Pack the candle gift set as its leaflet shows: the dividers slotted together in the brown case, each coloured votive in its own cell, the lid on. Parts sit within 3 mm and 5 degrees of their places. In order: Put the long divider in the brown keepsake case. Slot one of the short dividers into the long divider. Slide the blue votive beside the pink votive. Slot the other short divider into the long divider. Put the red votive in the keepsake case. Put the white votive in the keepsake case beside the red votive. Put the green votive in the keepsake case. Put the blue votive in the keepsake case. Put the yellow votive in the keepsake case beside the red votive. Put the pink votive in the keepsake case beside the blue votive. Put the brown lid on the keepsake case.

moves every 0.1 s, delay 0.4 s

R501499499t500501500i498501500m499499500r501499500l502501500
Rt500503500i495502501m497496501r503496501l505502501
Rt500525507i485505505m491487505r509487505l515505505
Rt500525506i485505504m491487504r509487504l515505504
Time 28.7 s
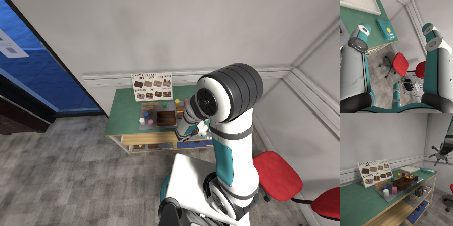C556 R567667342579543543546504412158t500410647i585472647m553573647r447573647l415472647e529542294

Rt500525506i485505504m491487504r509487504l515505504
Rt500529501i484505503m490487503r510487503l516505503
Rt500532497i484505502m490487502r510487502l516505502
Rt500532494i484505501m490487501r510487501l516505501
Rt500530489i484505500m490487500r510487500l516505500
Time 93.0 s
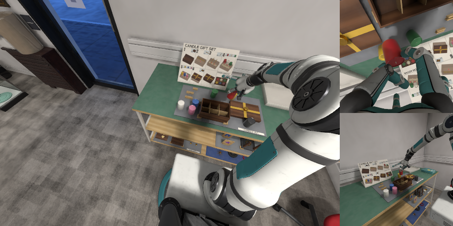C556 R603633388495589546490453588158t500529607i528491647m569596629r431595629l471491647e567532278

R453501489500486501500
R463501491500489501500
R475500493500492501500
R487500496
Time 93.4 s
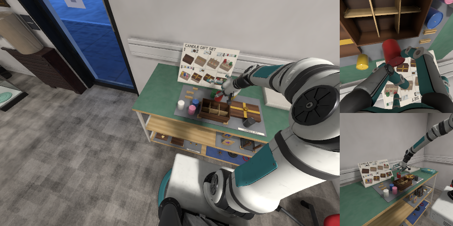C556 R580634383485589544470453583158t500529607i528491647m569596629r431595629l471491647e561530272

R497499498
hold
R501498499500499500500
hold
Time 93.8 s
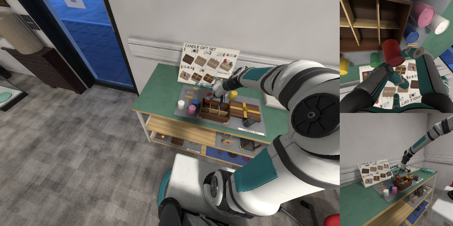C556 R565635380478588541458453578158t500529607i528491647m569596629r431595629l471491647e557529268

R501500499
R501508498502500502500
R502518496504500503500
R502526497504500501500
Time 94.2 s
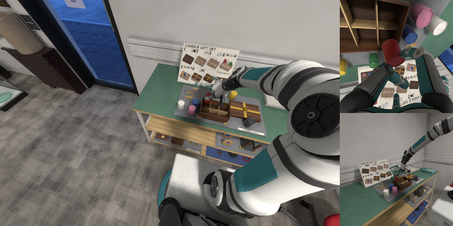C556 R565635380478588541457453578158t500529607i528491647m569596629r431595629l471491647e557529268

R501529498502500500500
R500525498
R501519498
R501514498
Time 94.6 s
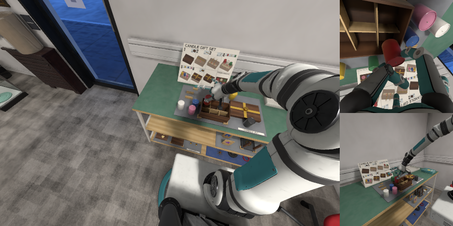C556 R565640379475586544458450576158t500529607i528491647m569596629r431595629l471491647e558529270

R501510499
R500505499
hold
hold
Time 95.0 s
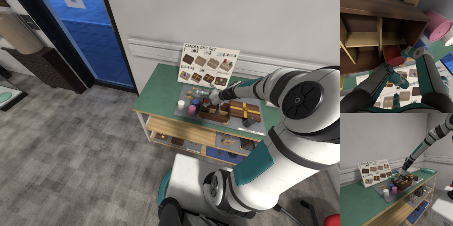C556 R565650379475586545458449575158t500529607i528491647m569596629r431595629l471491647e560531276

hold
Rt500500496i508498500l493498500
Ri506498499l492497500
Ri506498499
Ri506498500l495498500
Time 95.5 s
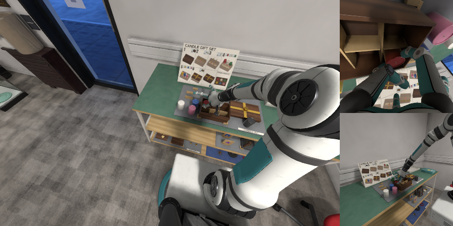C556 R565653379476586545458449575158t500529607i528491647m569596629r431595629l471492647e560531278

Ri502499500l500499500
Rt500500502
Rt500500503l502500500
Rt500500503
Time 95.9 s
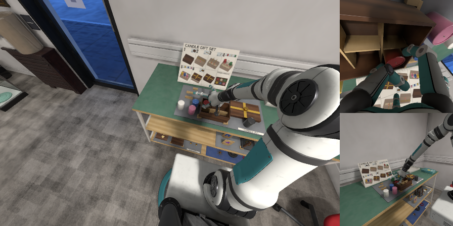C556 R565653379476586545458449575158t500529603i533489646m569596629r431595629l464489647e560531278

hold
Rt500500501
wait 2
R501492499
R499485499
R492481498500502500500
R483479498499505500500l500500499
R472477498499508500500
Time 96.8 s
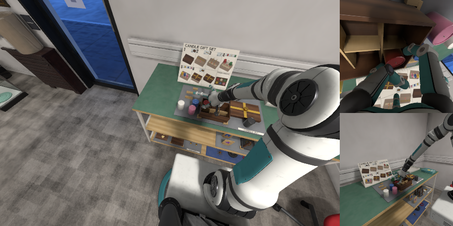C556 R565653379476586545458449575158t500529606i535488647m569596629r431595629l465489647e560531278

R463477498499510500500
R458484498499510500500
R457492498499510500500
R457499497499510500500
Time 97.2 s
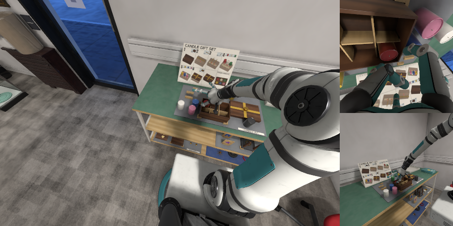C556 R561646379477586545461450577158t500529606i535488647m569596629r431595629l465489647e558530272

R458503497499510500500
R461510498499510500500
R464517498499510501500
R470518498499509501500
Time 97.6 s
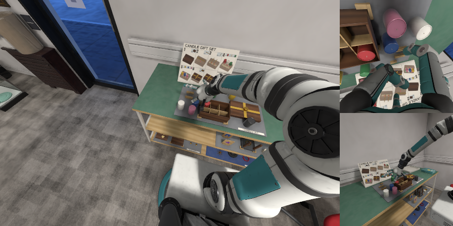C556 R544639379485587547473451583158t500529606i535488647m569596629r431595629l465489646e553528265

R479514498500506500500
R489508498500503500500
R497502499500502501500
R500499499
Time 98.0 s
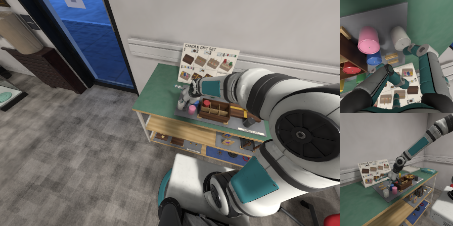C556 R526644378493588547485453587158t500529606i535488647m569596629r431595629l465489646e549529268

hold
hold
hold
hold
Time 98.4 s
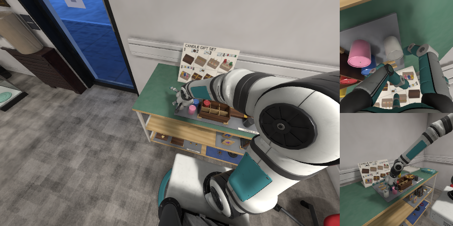C556 R520648378496588547491453588158t500529606i535488647m569596629r431595629l465489646e547529272

R502499499
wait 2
R501500500
R500506503
R499513506
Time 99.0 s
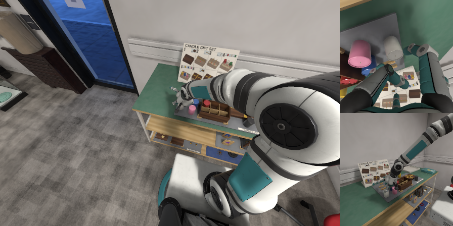C556 R521648378495588547491453588158t500529606i535488647m569596629r431595629l465489646e547529272

R499514507500499500500
R500510505
R501505502
hold
hold
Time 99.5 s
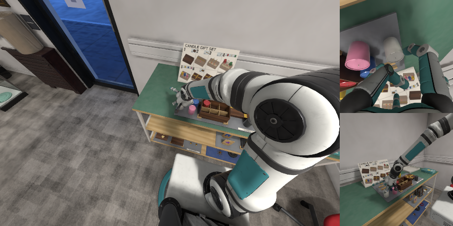C556 R520651379495588547491453588158t500529606i535488647m569596629r431595629l465489646e546530275

hold
Ri492503500l507502500
hold
hold
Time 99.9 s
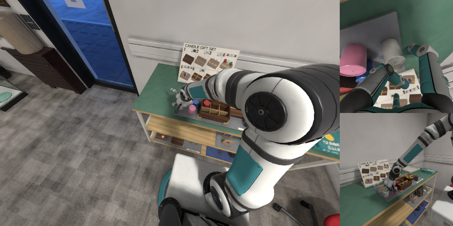C556 R520655381495588547491453588158t500529606i535488647m569596629r431595629l465489646e545532278

Ri496501500l504501500
Ri494502499l507502500
Ri491502498l509502499
Ri489503497l510503498
Ri487502495l512502496
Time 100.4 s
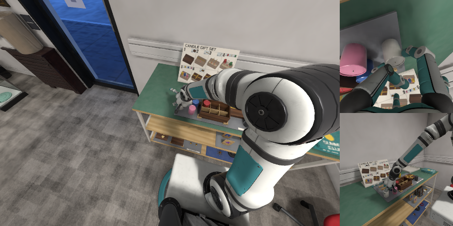C556 R520654381495588547491453588158t500529606i530491647m569596629r431595629l470490647e545531278

Ri486501494l512502495
Rl512500495
hold
hold
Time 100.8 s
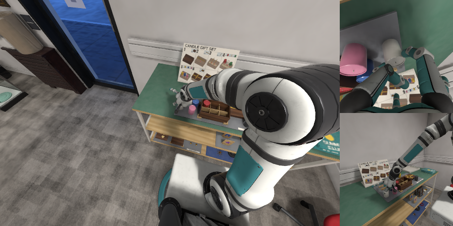C556 R520654381495588547491453588158t500529606i529492648m569596629r431595629l471492648e545531278

R502489499
R505479499
R511468499
R517461498
R526461496
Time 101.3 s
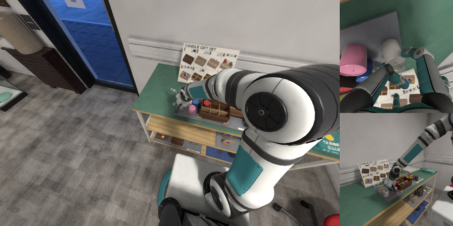C556 R520654381495588547491453588158t500529606i528492647m569596629r431595629l470491648e545531278

R535468496
R542481496
R547492496
R550497495
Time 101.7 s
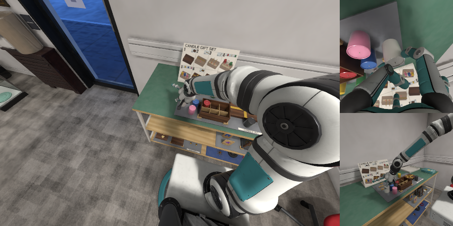C556 R525642381495588547491453588158t500529606i528491647m569596629r431595629l470491648e548529270

R550499494
R550500494
R549500495500501499500
R548501495
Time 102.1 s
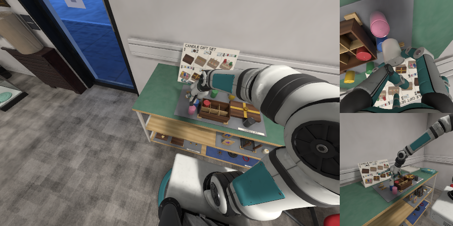C556 R542633379495588547491453588158t500529606i528491647m569596629r431595629l470491648e552527262

R546502495
R536502496
R524501497
R512500498
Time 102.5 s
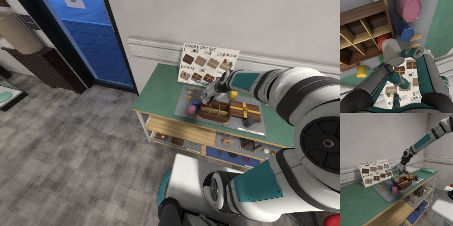C556 R564633377495588547491453588158t500529606i528491647m569596629r431595629l470491648e554527261

hold
hold
hold
hold
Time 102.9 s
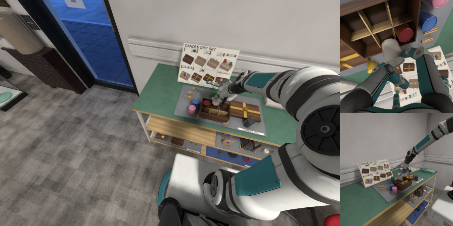C556 R579635376495588547491453588158t500529606i528491647m569596629r431595629l470491648e556528263

R499508498502500499500
R498519498504500498500
R499527498
R501529499501500499500
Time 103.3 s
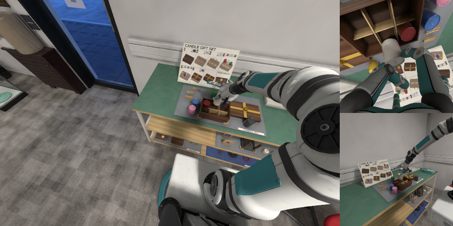C556 R580635376496588546491453588158t500529606i528491647m569596629r431595629l470491648e556528263

R501526499
R500520498
R500514498
R501509499
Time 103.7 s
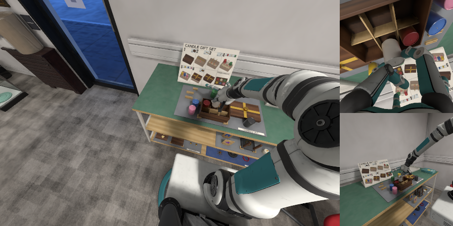C556 R579642376497587549490451586158t500529606i528491647m569596629r431595629l470491648e557528266

R501505499
hold
hold
hold
